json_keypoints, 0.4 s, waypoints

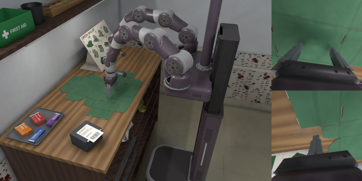R 582 -229 64, 10 -1 -99, 2 100 0, 0. L 491 18 29, 0 0 -100, 2 100 0, 94. Base. Camera -23 1165 908, 24 -78 -57, -96 -29 -1
{"right": {"points": [570.2, -228.6, 183.6, 582.0, -239.4, 64.3, 582.4, -219.4, 64.2]}, "left": {"points": [491.0, 18.2, 149.5, 492.3, 74.9, 29.4, 490.4, -39.1, 29.6]}, "base": [0.0, 0.0, 0.000]}

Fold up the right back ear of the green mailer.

{"right": {"points": [569.9, -227.1, 142.6, 583.4, -237.6, 23.4, 583.9, -217.1, 23.4]}, "left": {"points": [490.4, 18.3, 149.7, 491.7, 75.1, 29.6, 489.7, -38.9, 29.8]}, "base": [0.1, -0.1, 0.000]}
